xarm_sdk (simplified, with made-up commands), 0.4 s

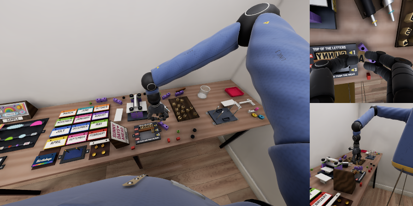R 562 62 94, 6 -13 -99, 29 -95 14, 11, tips 0 -18 159, 15 16 160, -15 16 160. Base. Camera 135 11 756, 66 12 -74, 18 -98 0
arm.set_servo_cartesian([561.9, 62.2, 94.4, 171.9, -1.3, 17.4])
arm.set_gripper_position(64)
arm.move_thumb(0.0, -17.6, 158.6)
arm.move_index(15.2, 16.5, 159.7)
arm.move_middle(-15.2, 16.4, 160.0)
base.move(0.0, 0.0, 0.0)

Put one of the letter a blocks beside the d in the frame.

arm.set_servo_cartesian([488.8, 115.8, 79.2, 170.1, -0.7, 22.6])
arm.set_gripper_position(0)
arm.move_thumb(0.0, -14.5, 157.1)
arm.move_index(15.2, 14.7, 158.7)
arm.move_middle(-15.2, 13.5, 158.8)
base.move(0.0, -0.1, 0.0)
